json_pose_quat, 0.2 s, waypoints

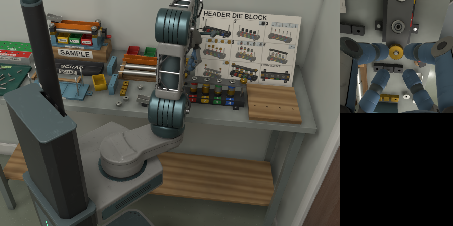R 482 169 163, 0 -1 -100, -100 -6 0, 35, tips 0 -27 158, 28 0 157, 0 27 157, -27 0 157. Base. Camera -379 -703 963, 51 56 -65, 76 -65 3
{"arm": {"position": [0.482, 0.169, 0.163], "rotation": [0.001, 0.727, -0.687, 0.003], "gripper": 0.035, "thumb": [0.000, -0.027, 0.158], "index": [0.028, 0.000, 0.157], "middle": [0.000, 0.027, 0.157], "ring": [-0.027, 0.000, 0.157]}, "base": [0.000, 0.000, 0.000]}

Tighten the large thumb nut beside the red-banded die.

{"arm": {"position": [0.479, 0.172, 0.137], "rotation": [0.000, 0.787, -0.617, -0.001], "index": [0.027, 0.000, 0.157]}}
